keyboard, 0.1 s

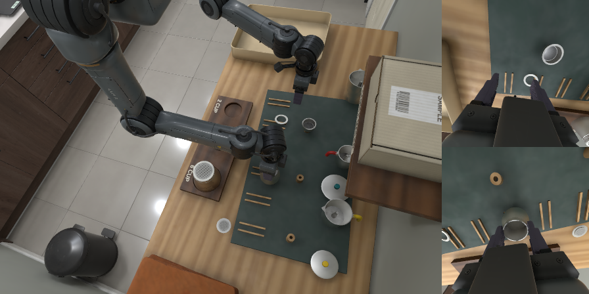R 56 873 339, 1 100 -1, -34 0 -94, 51. L 186 846 627, 0 100 0, -34 0 -94, 69. Base. Camera 970, -12 89 44, 99 13 0

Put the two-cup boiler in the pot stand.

R> a9 w25 x6 L> d7 f6 s22
